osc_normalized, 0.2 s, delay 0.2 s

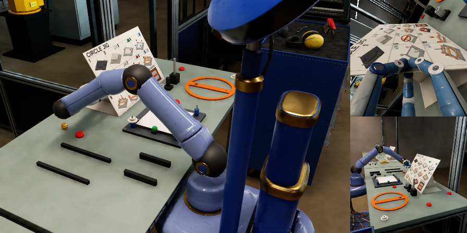R 612 -204 129, 5 -99 -10, 2 10 -99, 2, tips 0 -9 146, 7 3 146, -9 5 148. Base. Camera -189 770 747, 37 -76 -53, -90 -44 0

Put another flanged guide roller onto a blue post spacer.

[-0.002, 0.130, 0.001, 0.000, 0.000, 0.000, 1.00, 0.000, 0.000, 0.000, 0.000, 0.000, 0.000, 0.000, 0.000, 0.000, 0.000, 0.000, 0.000]
